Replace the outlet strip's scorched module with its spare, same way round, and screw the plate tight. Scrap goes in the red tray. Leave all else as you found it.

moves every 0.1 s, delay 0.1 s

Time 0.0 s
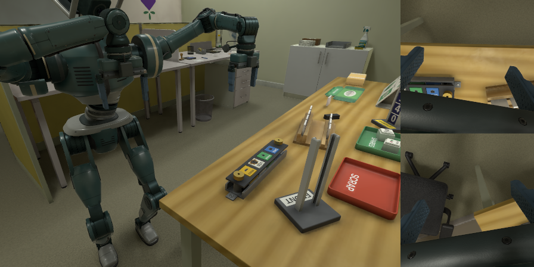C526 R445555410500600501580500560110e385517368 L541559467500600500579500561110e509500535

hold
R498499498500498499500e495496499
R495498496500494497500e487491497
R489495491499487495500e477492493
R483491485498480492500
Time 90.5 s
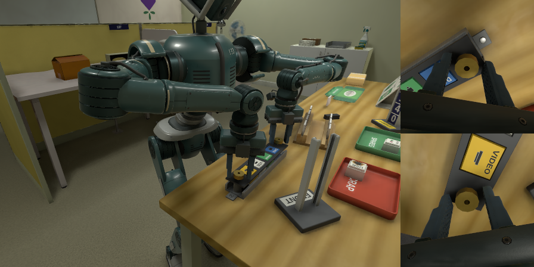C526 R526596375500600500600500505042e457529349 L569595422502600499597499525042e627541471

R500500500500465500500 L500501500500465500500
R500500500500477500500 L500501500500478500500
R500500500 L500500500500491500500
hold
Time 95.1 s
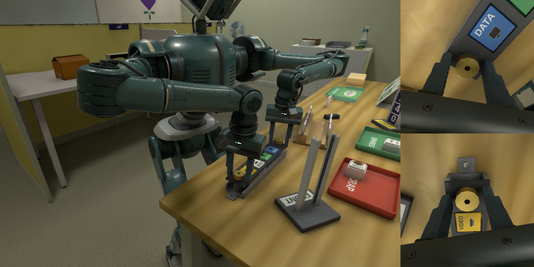C526 R526596374500600500411500546042e456528349 L569595422501600499404501527042e627537470

R500500500500460500500e501498500 L500500500500460500500e501499499
R500500500500452500500 L500500500500452500500
R500500500500449500500 L500500500500449500500
R500500500500449500500 L500500500501449500500
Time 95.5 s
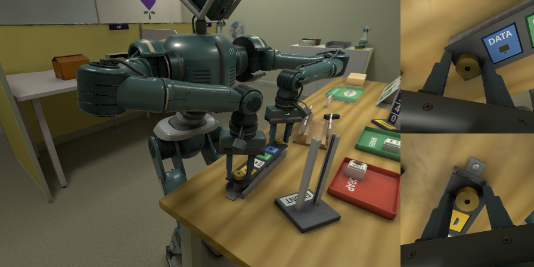C526 R526596374500600500401500486042e456528349 L569595422501600499406501466042e627538471

R500500500500450500500 L500500500501450500500
R500500500500450500500 L500500500500450500500e500501501
R500500500500449500500 L500500500500449500500
R500500500500449500500 L500500500500449500500
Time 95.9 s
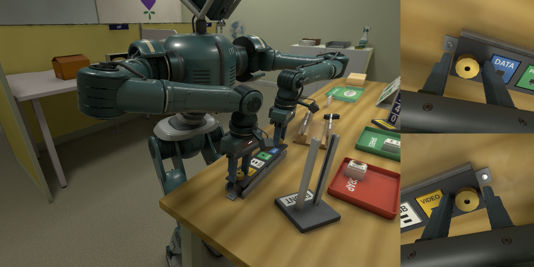C526 R526596374500600501438500422042e456528349 L569595422501600499455499411042e627538471

R500500500500449500500 L500500500500449500500e500499500
R500500500500449500500e502498501 L500500500500449500500
R500500500500450500500 L500500500501450500500
R500499500500450500500 L500500500501450500500
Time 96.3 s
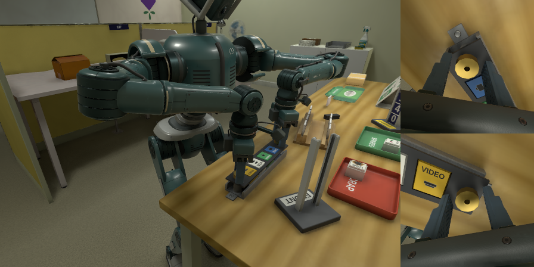C526 R526596374500600500509500400042e457528349 L569595422501600499529498404042e627539471

R500500500500449500500 L500500500500449500500
R500500500500449500500 L500500500500449500500
R500500500500449500500e500498500 L500500500500449500500
R500500500500450500500 L500500500500450500500
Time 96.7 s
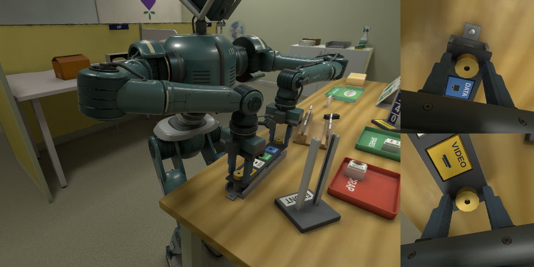C526 R526596374500600500575500434042e456529349 L569595422501600499587499451042e627540471

R500500500500450500500 L500500500500450500500
R500500500500449501500 L500500500501449500500e500500499
R500500500500449501500 L500500500501449500500
R500500500500455500500 L500500500500455500500
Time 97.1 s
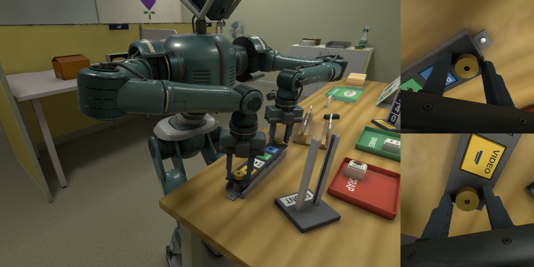C526 R526595374499600500600501505042e457529349 L569595422501600499597499525042e627541471

R500500500500465500500 L500500500500465500500
R500500500500478500500 L500500500500478500500
R500500500501491500500 L500500500500491500500
hold
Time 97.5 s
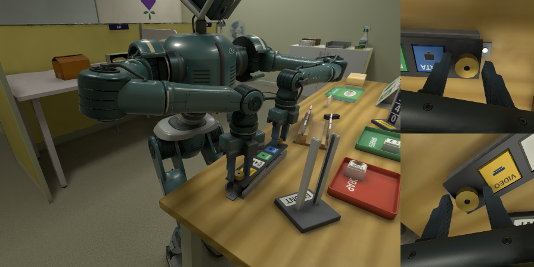C526 R526596374499600500588501548042e456529349 L569595422501600499576500564042e627542471

R500500500500500500500 L500500500500500500500
R500500500499500500460 L500500500500500500460
R500500500500500500460 L500500500500500500460
R500500500500500500462 L500500500500500500462
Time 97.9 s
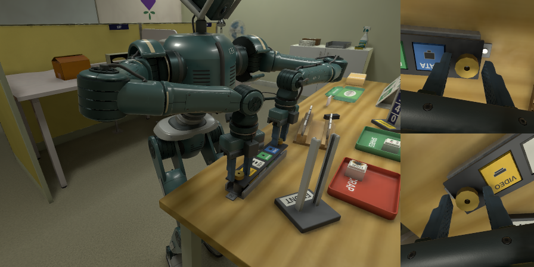C526 R526596374499600500588501548034e456529349 L569595422501600499576500565034e627542471

hold
hold
hold
R500500500500509500500 L500500500500509500500
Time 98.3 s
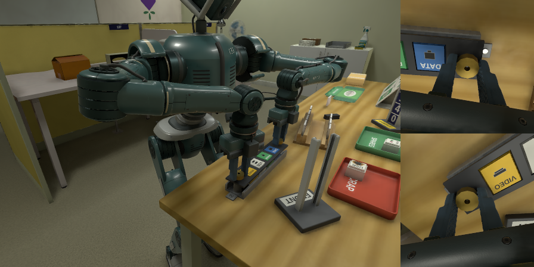C526 R526596374499600500588500548028e456529349 L569595422501600499576500565028e627542471

R500500500500525500500e500498500 L500500500500525500500
R500500500500539500500 L500500500500539500500
R500500500500548500500 L500500500500548500500
R500500500500552500500e500498500 L500500500500552500500e501494499
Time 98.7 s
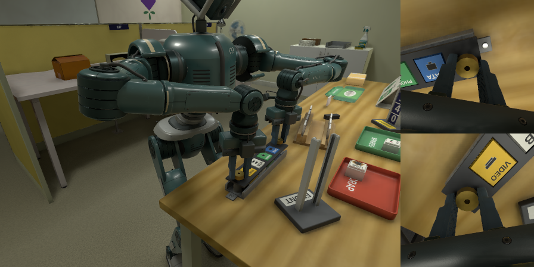C526 R526596374499600501600501497028e456529349 L569595422501600499598499518028e627541471

R500500500500553500500 L500500500499553500500
R500501500500553500500 L500500500499553500500
R500501500500553500500 L500500500500553500500
R500501500500553500500e500498500 L500500500500553500500
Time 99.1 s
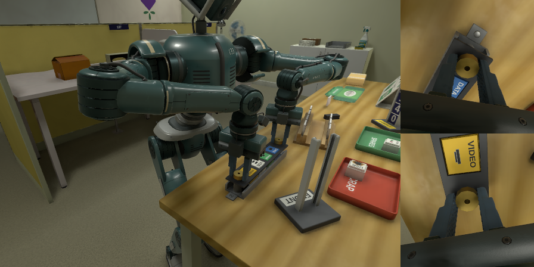C526 R526596374500600501568501427028e456529349 L569595422501600499582498442028e627540471

R500500500500553500500 L500500500500553500500
R500500500500553500500 L500500500500553500500
R500500500500553500500 L500500500500553501500e500495500
R500501500500553500500 L500500500500553501500
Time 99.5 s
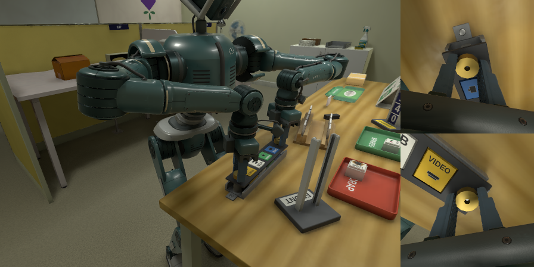C526 R526596374500600501495501400028e456529349 L569595422501600499516499401028e627539470

R500501500500553500500e500498500 L500500500500553501500
R500501500500553500500 L500500500500553501500
R500500500500553500500 L500500500500553500500
R500500500500553500500e500499500 L500500500500553500500
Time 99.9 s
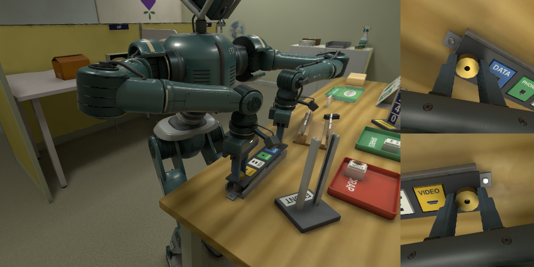C526 R526596374500600501425501433028e456528349 L569595422501600499441500420028e627538470

R500500500500553500500 L500500500500553501500
R500501500500554500500 L500500500500553501500
R500501500500554501500e501497500 L500500500500554501500
R500501500500550501500 L500500500500551501500e500496500
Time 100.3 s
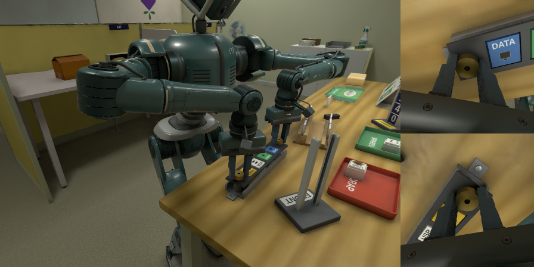C526 R526596374500600500400500508028e456528349 L569595422502600500401502487028e627538470

R500500500500545500500 L500500500500545501500
R500500500500532500500 L500500500500532501500
R500500500500515501500 L500500500500515501500
hold
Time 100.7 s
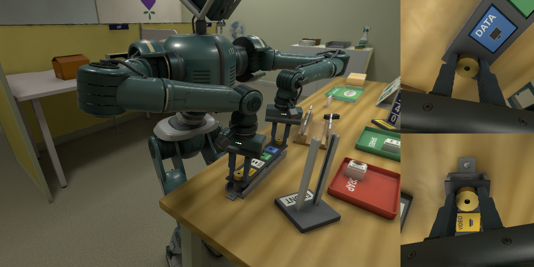C526 R526596374500600500415500552028e457527349 L569595422502600499406502534028e627537470

hold
R500500500500500500514 L500500500500500501514
hold
hold
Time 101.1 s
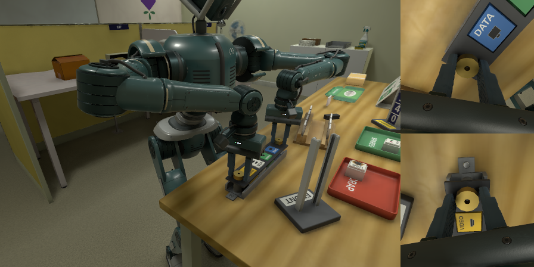C526 R526596374500600500415500552042e456527349 L569595422502600499406502534037e627537470

hold
R500500500500498501500 L500500500500498500500
R500500500500489501500 L500500500500489500500
R500500500500477500500 L500500500500477500500
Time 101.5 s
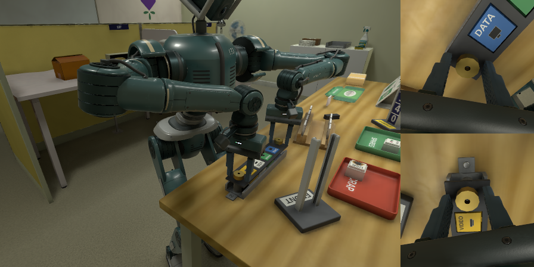C526 R526596374499600500411499546042e457527349 L569595422501600499404501527042e627537470

R500501500500464500500 L500500500500464500500
R500500500500454500500e500500500 L500500500500453500500
R500500500500449500500 L500500500500449500500
R500500500500448500500 L500500500500448500500e499499499
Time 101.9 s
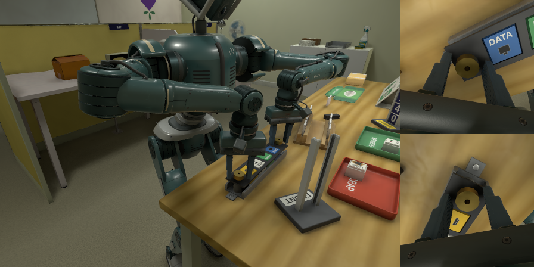C526 R526596374500600500401500484042e457528349 L569595422501600499407501464042e627538471

R500500500500448500500e499498500 L500500500500448500500
R500499500500447500500 L500500500500448500500
R500500500501447500500 L500500500501448500500
R500501500501448500500 L500500500501448500500
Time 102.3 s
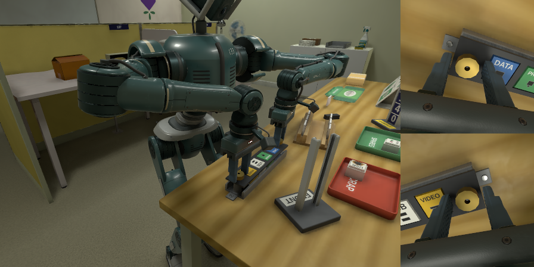C526 R526596374500600500442500419042e457528349 L569595422501600499459500409042e627538471

R500500500500448500500 L500500500500447500500
R500500500500448500500 L500500500500447500500
R500500500500448500500e500498500 L500500500500448500500
R500500500500448500500 L500500500500448500500
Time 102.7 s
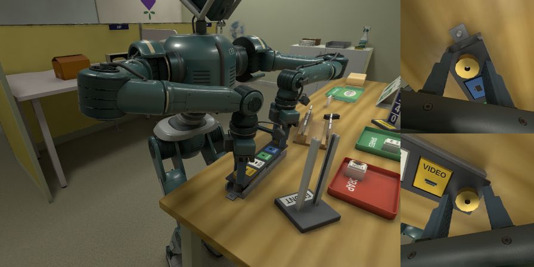C526 R526596374500600501516501401042e456529349 L569595422501600499536498407042e627540471

R500500500500447500500 L500500500501448500500e499499498
R500500500500448500500 L500500500501448500500
R500500500500448500500 L500500500500448500500
R500500500500448500500 L500500500500448500500
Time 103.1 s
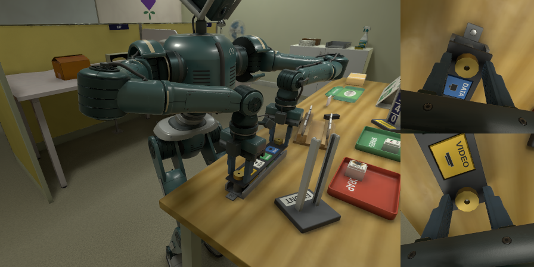C526 R526596374500600500581501441042e457529349 L569595422501600499591498459042e627540471

R500500500500448500500e500499500 L500500500500448500500
R500500500500448500500 L500500500500448500500
R500500500500447500500 L500500500500447500500
R500500500500447501500 L500500500500447500500
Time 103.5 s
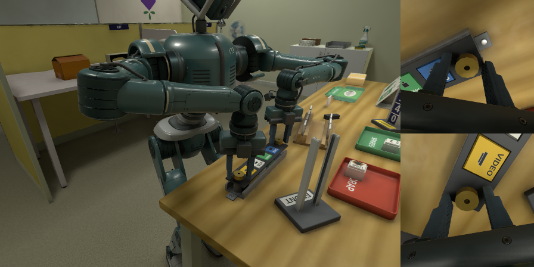C526 R526596374500600500599500516042e456529349 L569595422501600499593499536042e627542471

R500500500500448501500 L500500500500448500500e500501500
R500500500501450500500 L500500500500450500500
R500500500501459500500e499498500 L500500500500459500500
R500500500500470500500 L500500500500470500500
